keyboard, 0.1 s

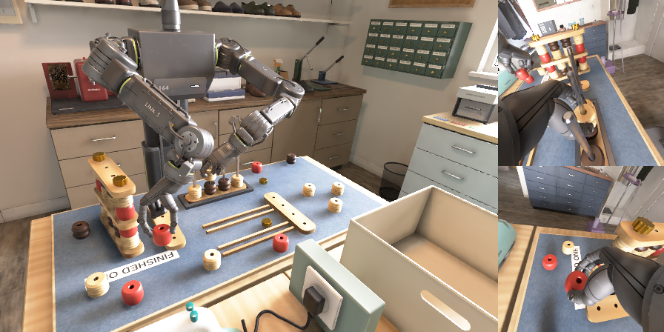R -169 410 492, 17 92 -35, -98 17 -2, 31, tips 13 15 104, 20 58 105, 5 60 105, -8 34 50, -18 33 45. L -99 420 794, -33 88 33, 69 0 72, 31, tips 12 -17 104, 21 -60 105, 5 -61 105, -9 -35 47, -18 -35 43. Base. Camera 526, 2 45 89, 100 -5 0

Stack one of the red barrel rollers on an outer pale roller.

R> r1 x15 thumb 0 -1 1 middle 0 1 1 ring 0 1 -1 little 0 1 -2 L> d1 f1 x14
